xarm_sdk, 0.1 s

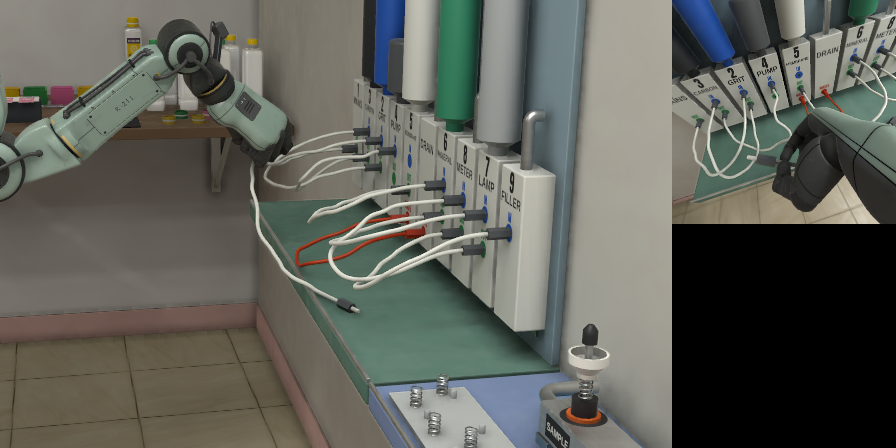R 560 81 167, 14 68 -72, 81 -49 -31, 0, tips 23 44 129, 25 63 131, 8 53 77, -13 51 69. Camera 159 -1747 552, 27 93 -26, 96 -28 2
arm.set_servo_cartesian([560.0, 80.5, 166.7, -156.3, -38.6, 43.5])
arm.set_gripper_position(0)
arm.move_thumb(22.6, 44.0, 128.9)
arm.move_index(25.0, 62.8, 131.4)
arm.move_middle(8.4, 53.4, 77.2)
arm.move_ring(-13.5, 51.4, 68.6)

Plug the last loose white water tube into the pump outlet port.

arm.set_servo_cartesian([581.6, 68.9, 172.6, -145.0, -36.8, 27.1])
arm.set_gripper_position(3)
arm.move_thumb(23.1, 51.4, 125.4)
arm.move_index(26.6, 55.4, 126.9)
arm.move_middle(8.4, 53.9, 76.1)
arm.move_ring(-13.5, 51.8, 68.1)
